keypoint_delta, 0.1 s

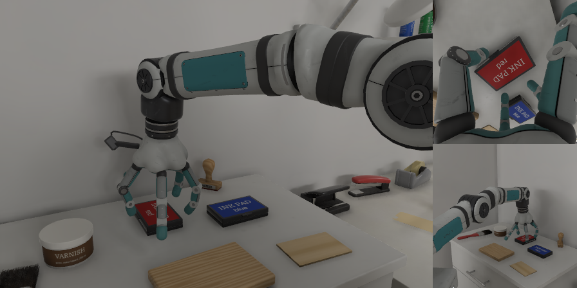R -111 302 637, -7 99 12, 88 1 47, 98, tips 0 -57 147, 111 -36 131, 33 46 147, -33 46 147, -113 -37 129. Camera 1202, 0 27 96, 100 0 0

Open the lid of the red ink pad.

R498515501505501502496501498t500504499i500500499m498497499r502497499l502501501
